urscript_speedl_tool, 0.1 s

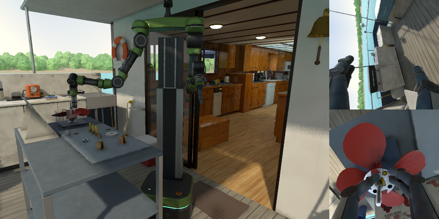R -750 304 1638, 1 100 -5, 43 -5 -90, 18, tips 0 -18 145, 12 17 147, -12 17 147. L 225 125 1182, -1 37 -93, 1 93 37, 126, tips 0 75 145, 12 -74 147, -12 -74 147. Base. Camera 456, 0 20 98, 100 0 0

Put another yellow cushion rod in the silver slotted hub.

speedl(in_tool([0.000, 0.007, -0.136, 0.00, 0.00, 0.00]), a=5) # right
rq_move(219) # right
set_thumb([0.000, 0.000, 0.000]) # right
set_index([0.000, 0.000, 0.000]) # right
set_middle([0.000, 0.000, 0.000]) # right
speedl(in_tool([0.000, 0.000, 0.000, 0.00, 0.00, 0.00]), a=5) # left
rq_move(0) # left
set_thumb([0.000, 0.000, 0.000]) # left
set_index([0.000, 0.000, 0.000]) # left
set_middle([0.000, 0.000, 0.000]) # left
set_base([0.000, 0.000, 0.00])
